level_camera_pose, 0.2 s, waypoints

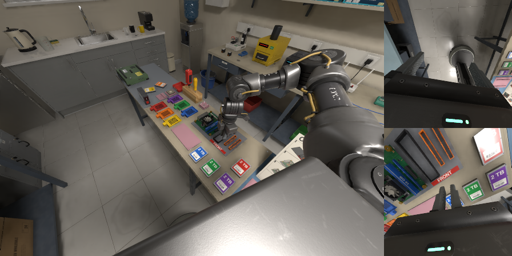R 174 562 415, 1 100 0, 30 -1 -95, 13. L -548 268 155, 1 100 0, 92 0 39, 110. Base. Camera 702, 0 77 64, 100 0 0
R543640354501600500530499405013 L363567289501600500592500539110 B500500500

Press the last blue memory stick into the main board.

R545640353500600500531500405013 L364566288500600500592500539110 B466501457
